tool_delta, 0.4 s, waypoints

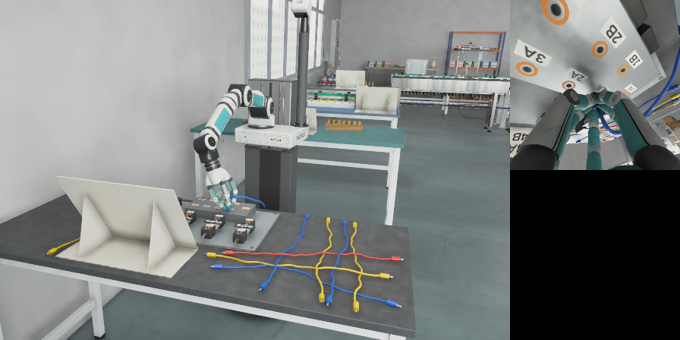R -103 610 1557, 35 91 -22, 79 -41 -46, 10, tips 0 -8 143, 10 -2 146, 10 11 145, -12 12 146, -10 -3 146. Base. Camera 1499, 0 29 96, 100 -1 0

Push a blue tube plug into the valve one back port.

R499499501500500500501t500499500i501500500m500501500r499500500l499500500 B500500500
